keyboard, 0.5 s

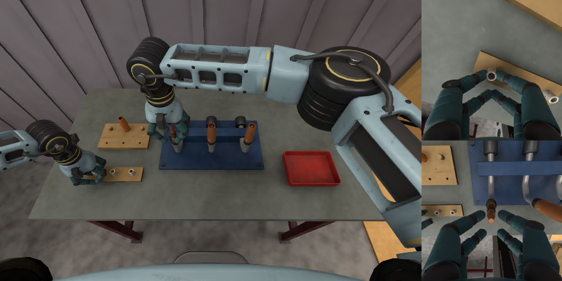R -106 448 315, 0 100 0, 100 0 -1, 19, tips 18 -18 131, 19 18 131, -19 17 131, -19 -17 131. L -368 603 256, 0 100 0, 92 0 38, 8, tips 19 12 129, 19 -12 129, -19 -5 127, -19 5 127. Base. Head 0 57. Camera 633, 0 84 55, 100 0 0

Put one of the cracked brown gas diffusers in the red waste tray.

R> a14 w14 e61 x1 L> x8 thumb 0 4 2 index 0 -4 5 middle 0 -4 4 ring 0 4 4
